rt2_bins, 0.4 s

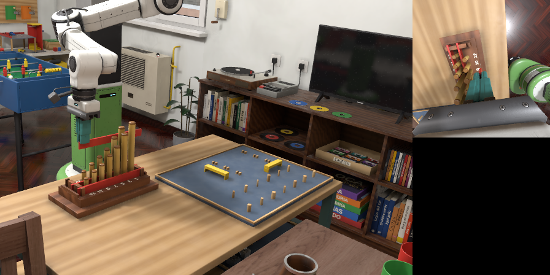R 531 -491 171, 1 -3 -100, -100 0 -1, 5. Base. Camera 1621 -1225 658, -61 72 -33, 74 66 8

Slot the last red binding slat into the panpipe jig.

0 149 82 96 126 129 128 255 128 128 128
